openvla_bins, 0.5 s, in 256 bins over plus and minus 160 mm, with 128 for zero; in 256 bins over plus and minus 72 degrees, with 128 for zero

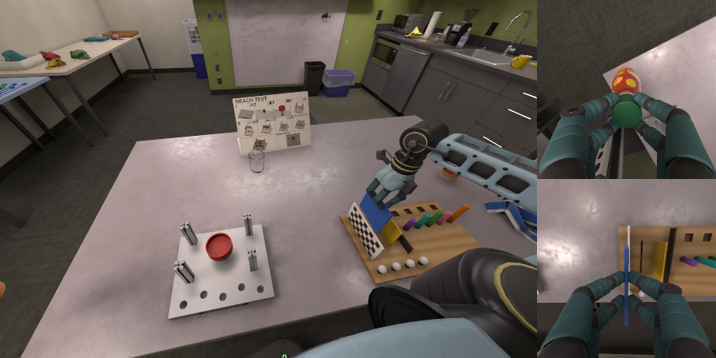R 332 65 570, -1 70 71, 98 -12 13, 0, tips 19 -7 130, 19 8 131, -19 7 131, -19 -8 130. L -613 117 271, 0 71 70, 28 -68 68, 16, tips 19 16 130, 19 -16 130, -19 -13 130, -19 12 130. Base. Camera 1421, 0 -71 -70

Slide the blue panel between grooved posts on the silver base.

32 130 110 128 128 128 1 128 128 128 128 128 128 128 128 128 128 128 128 128 128 128 128 128 128 1 128 128 128 128 128 128 128 128 128 128 128 127 128 128 128
